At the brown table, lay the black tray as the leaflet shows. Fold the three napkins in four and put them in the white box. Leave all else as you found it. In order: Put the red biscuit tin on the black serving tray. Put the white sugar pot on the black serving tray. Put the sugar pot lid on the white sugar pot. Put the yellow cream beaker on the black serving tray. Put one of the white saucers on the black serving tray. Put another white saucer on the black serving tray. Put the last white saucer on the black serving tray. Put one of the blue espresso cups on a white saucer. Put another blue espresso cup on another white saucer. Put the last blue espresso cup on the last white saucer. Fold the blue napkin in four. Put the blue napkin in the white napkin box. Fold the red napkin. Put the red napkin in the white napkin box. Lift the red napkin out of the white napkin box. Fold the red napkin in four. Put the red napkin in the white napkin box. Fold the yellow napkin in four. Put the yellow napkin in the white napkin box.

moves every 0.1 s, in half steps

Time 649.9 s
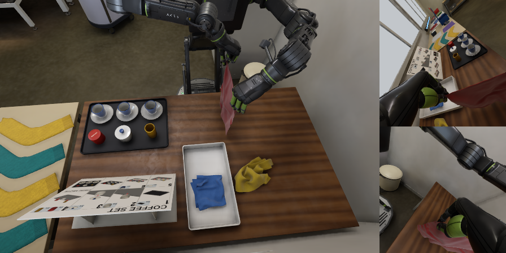C563 R539635394500600493600500507000t515541625i519550625m506545563r490543556l478542551e442579410 L545630338498600493595504531000t512456625i522449626m505447628r487453622l473451610e605603409

hold
hold
hold
hold
hold
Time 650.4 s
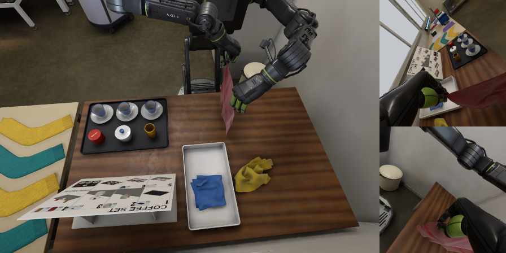C563 R539635394500600493600500507000t515541625i519550625m506545563r490543556l478542551e442579410 L545630338498600493595504531000t512456625i522449626m505447628r487453622l473451610e605603409

hold
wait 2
R503500503 L503500503499502498500
R505502502 L505502502
R505506502 L506504500
R508508503 L509508501
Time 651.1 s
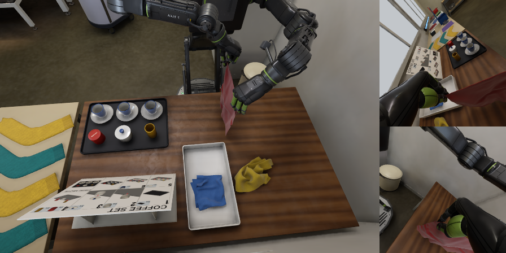C563 R540636394500600493600500507000t515541625i519550625m506545563r490543556l478542551e443579410 L546632338499600493595503530000t512456625i522449626m505447628r487453622l473451610e605604409

R512512504 L512512502501500497500
R517514504 L517514500
R524514506 L522514500501500497500
R528514506 L527514502
R530514505e530496488 L531514503499500498500
